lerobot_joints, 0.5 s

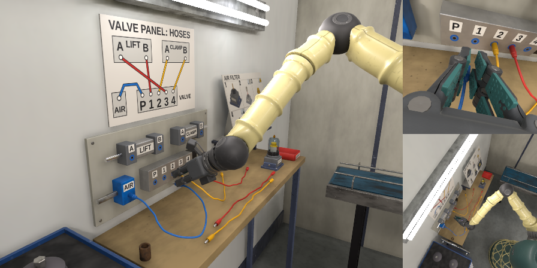R joints 127 22 39 112 45 62 124, 858 -112 141, 83 -19 -53, -24 -97 -2, 10. Torso joints 628. Camera 382 558 485, 50 -83 -24, -86 -51 0
{"j1.pos": 126.7, "j2.pos": 21.6, "j3.pos": 39.2, "j4.pos": 112.4, "j5.pos": 44.9, "j6.pos": 61.5, "j7.pos": 123.9, "grip.pos": 9, "t1.pos": 628.3}

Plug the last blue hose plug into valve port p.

{"j1.pos": 122.8, "j2.pos": 22.7, "j3.pos": 38.9, "j4.pos": 110.2, "j5.pos": 27.9, "j6.pos": 57.2, "j7.pos": 126.4, "grip.pos": 0, "t1.pos": 628.4}
